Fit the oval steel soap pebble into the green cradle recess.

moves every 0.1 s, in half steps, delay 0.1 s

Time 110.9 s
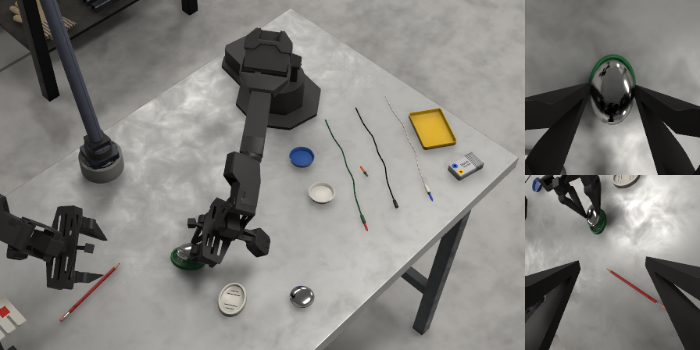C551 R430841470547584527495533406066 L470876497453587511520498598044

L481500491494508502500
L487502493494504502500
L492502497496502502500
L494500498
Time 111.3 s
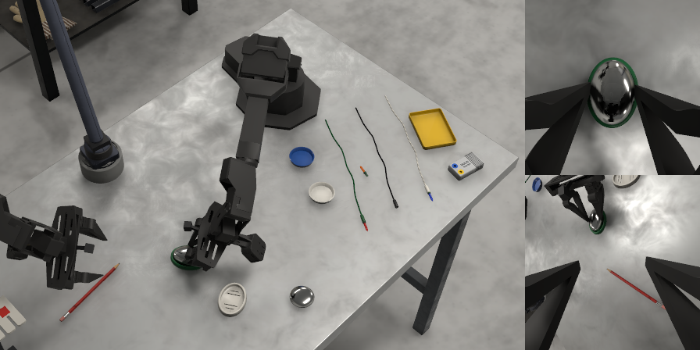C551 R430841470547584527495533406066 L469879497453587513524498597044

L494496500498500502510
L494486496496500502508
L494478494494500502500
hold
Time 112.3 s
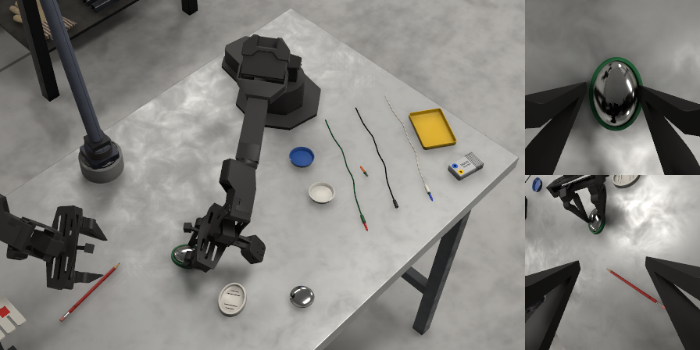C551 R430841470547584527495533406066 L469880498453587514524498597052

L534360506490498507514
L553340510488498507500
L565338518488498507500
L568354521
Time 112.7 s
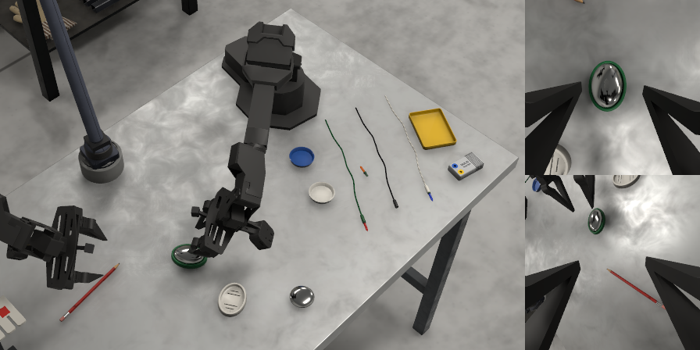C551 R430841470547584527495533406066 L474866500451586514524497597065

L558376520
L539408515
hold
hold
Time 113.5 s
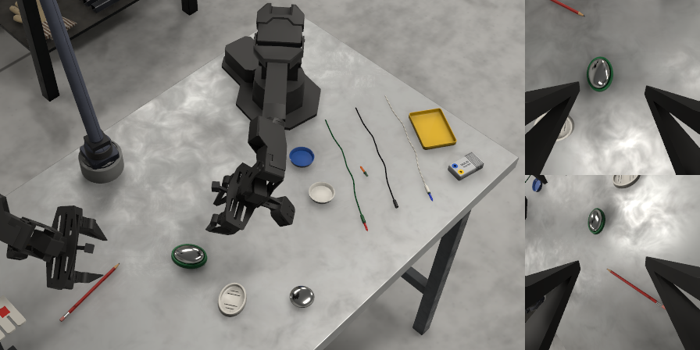C551 R430841470547584527495533406066 L483853503450585514523498597066

hold
hold
hold
hold
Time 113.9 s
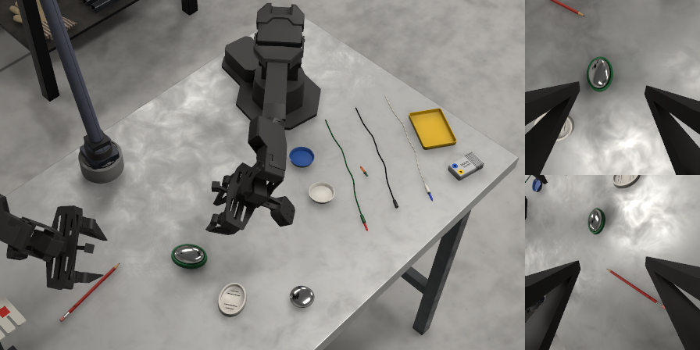C551 R430841470547584527495533406066 L483853503450585514523498597066

hold
hold
hold
hold
hold
hold
hold
hold
hold
hold
hold
hold
hold
hold
hold
hold
hold
hold
hold
hold
hold
hold
hold
hold
hold
L502462500
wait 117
done
